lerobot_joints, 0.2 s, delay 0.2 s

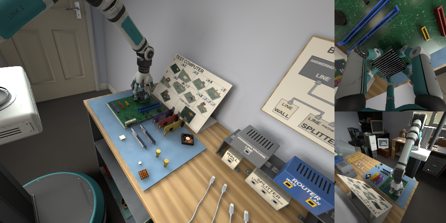R joints -9 47 89 -1 44 -80, 647 94 57, 0 -1 -100, 1 100 -1, 59, tips 0 -40 146, 36 -12 146, 20 29 146, -21 30 146, -34 -12 146. Torso joints 672. Base. Camera 206 -556 581, 57 54 -62, 77 -62 17
{"j1.pos": -9.2, "j2.pos": 46.5, "j3.pos": 89.4, "j4.pos": -0.6, "j5.pos": 44.1, "j6.pos": -79.8, "grip.pos": 37, "thumb_x.pos": 0.0, "thumb_y.pos": -40.4, "thumb_z.pos": 146.5, "index_x.pos": 35.6, "index_y.pos": -12.4, "index_z.pos": 145.9, "middle_x.pos": 20.5, "middle_y.pos": 29.4, "middle_z.pos": 145.6, "ring_x.pos": -20.9, "ring_y.pos": 29.5, "ring_z.pos": 145.6, "little_x.pos": -34.4, "little_y.pos": -12.2, "little_z.pos": 146.5, "t1.pos": 671.5, "forward.pos": 0.0, "left.pos": 0.0, "turn_left.pos": 0.0}

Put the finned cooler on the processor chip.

{"j1.pos": -9.3, "j2.pos": 46.9, "j3.pos": 89.2, "j4.pos": -0.6, "j5.pos": 43.8, "j6.pos": -79.8, "grip.pos": 38, "thumb_x.pos": 0.0, "thumb_y.pos": -41.5, "thumb_z.pos": 146.5, "index_x.pos": 36.7, "index_y.pos": -12.6, "index_z.pos": 146.1, "middle_x.pos": 21.4, "middle_y.pos": 29.5, "middle_z.pos": 145.6, "ring_x.pos": -21.8, "ring_y.pos": 29.5, "ring_z.pos": 145.6, "little_x.pos": -35.7, "little_y.pos": -12.3, "little_z.pos": 146.6, "t1.pos": 671.5, "forward.pos": -0.2, "left.pos": 0.0, "turn_left.pos": 0.0}
